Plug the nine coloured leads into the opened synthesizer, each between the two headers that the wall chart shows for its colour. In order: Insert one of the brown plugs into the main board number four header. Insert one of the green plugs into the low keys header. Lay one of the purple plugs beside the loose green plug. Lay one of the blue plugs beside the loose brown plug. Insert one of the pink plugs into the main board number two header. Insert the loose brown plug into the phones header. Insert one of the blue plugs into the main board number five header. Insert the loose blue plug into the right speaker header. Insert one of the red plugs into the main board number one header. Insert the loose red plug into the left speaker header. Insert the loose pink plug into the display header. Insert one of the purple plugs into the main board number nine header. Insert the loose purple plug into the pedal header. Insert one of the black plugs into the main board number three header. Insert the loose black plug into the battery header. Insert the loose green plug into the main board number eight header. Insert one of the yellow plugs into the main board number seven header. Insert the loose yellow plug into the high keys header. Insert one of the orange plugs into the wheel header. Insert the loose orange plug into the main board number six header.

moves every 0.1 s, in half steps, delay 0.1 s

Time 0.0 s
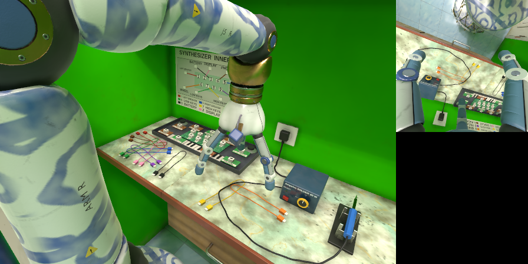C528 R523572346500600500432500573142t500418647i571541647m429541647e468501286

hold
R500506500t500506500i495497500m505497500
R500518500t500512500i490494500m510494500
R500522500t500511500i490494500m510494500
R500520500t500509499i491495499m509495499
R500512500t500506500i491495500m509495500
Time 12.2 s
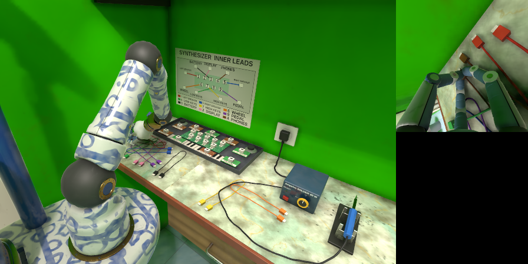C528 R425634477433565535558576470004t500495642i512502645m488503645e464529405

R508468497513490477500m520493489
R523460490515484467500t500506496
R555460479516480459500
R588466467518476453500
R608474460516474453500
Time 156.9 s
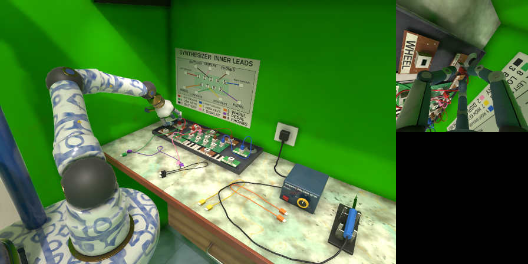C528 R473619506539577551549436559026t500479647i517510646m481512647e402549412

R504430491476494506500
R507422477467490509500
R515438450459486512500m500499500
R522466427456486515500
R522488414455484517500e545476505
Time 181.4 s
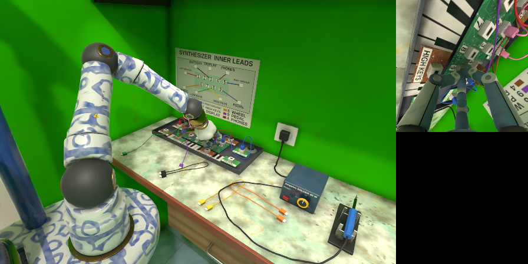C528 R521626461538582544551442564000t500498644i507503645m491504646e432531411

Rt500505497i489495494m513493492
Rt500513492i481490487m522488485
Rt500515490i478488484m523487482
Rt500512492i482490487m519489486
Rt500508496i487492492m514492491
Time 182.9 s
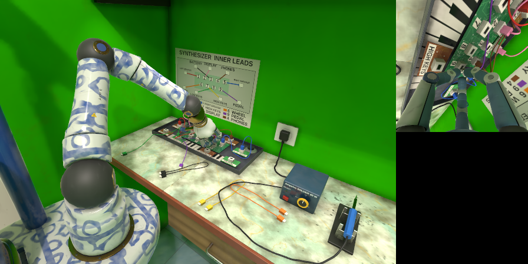C528 R520622458538581544551442564013t500485646i512508647m488507646e431528408

R500464494m496502500
R501470496
R503478497t500501500i500499500m500499500
R500488500t500501500
hold
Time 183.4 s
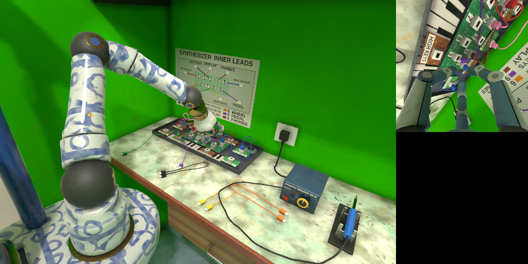C528 R520614457537582544551442564024t500480647i517510647m483510647e430524403

hold
hold
hold
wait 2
R504498501493494502500
R504498506486488503500
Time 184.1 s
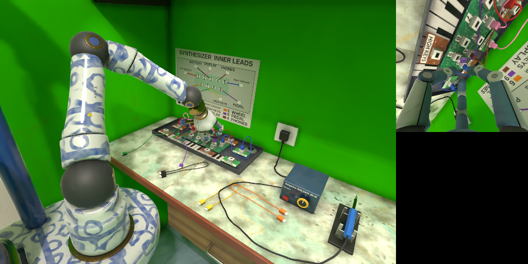C528 R520614457537582544551443564023t500480647i517510647m483510647e430524403

R505498508481482504500e506522524
R505494508474476505500
R506494511467472507500
R508496512465468508500
R508498514465468508500
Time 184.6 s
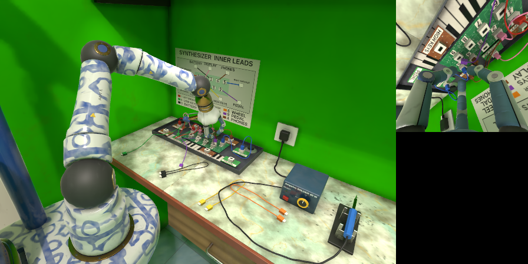C528 R521613459525592530537463585023t500481647i517510647m483510647e433530409

R509496514465468508500
R509498514463468507500
R509500514463468507500
R508502514465468508500e549550530
R508502514465468508500
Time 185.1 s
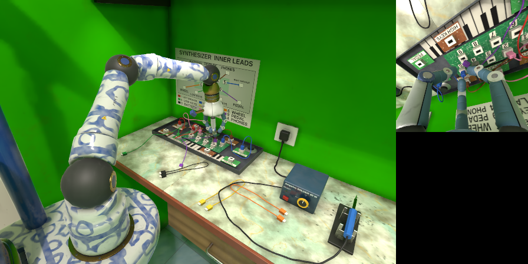C528 R523613462514599502510497599023t500481647i517510647m483510647e444540417

R509504516465466508500
R509506516465468508500
R508508514469472507500
R505506510476478506500
R504504506483484504500
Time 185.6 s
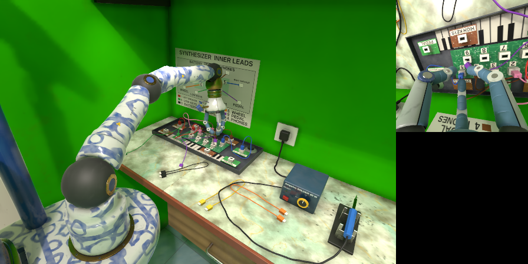C528 R525614465511596474482528594023t500481647i517510647m483510647e460555423

R502504505488488504500
hold
hold
hold
hold
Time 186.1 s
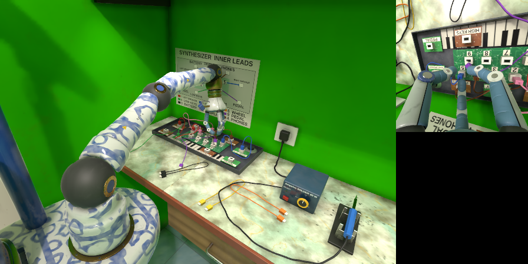C528 R525614466511594467475535590023t500481647i517510647m483510647e467562423

hold
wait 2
R500508496t500501500i499500500m501500500
R498518493
R497526492499502497500
R498530493
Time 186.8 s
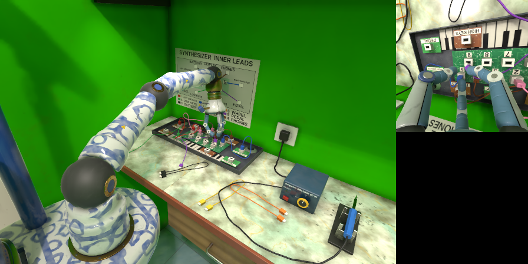C528 R525617465511594467475534591022t500481647i516510647m484510647e465561424

R497530497
R498524499
R499518502
R499512502
R500506500
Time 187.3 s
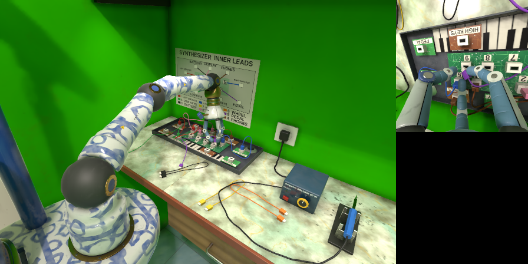C528 R524624464511594467476535590022t500482647i516510647m484510647e463563425

hold
hold
hold
R498502499499500502500
R498502499500500504500
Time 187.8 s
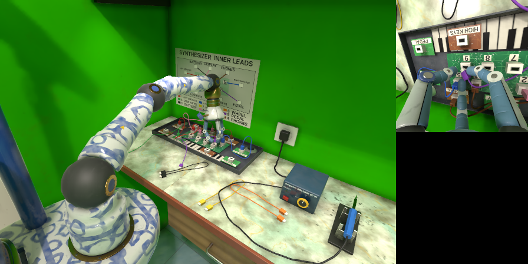C528 R524624464511594467476535590022t500481647i516510647m484510647e462563425

hold
hold
hold
R500502500t500505500i495497500m504497500
R499502502
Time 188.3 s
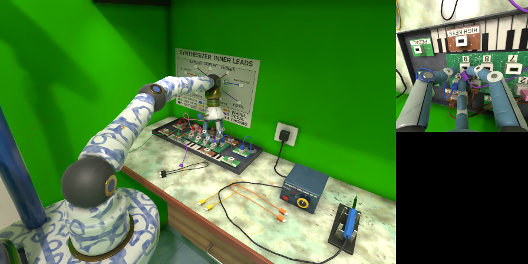C528 R524625464510594467475534591021t500482647i516509647m484510647e463563425

R499502504t500505500i495497500m505497500
Rt500501499i496498498m503499499
Rt500504498i491496495m508496496
R502502501t500509495i485493491m514493492
Rt500511494i481491488m517491489
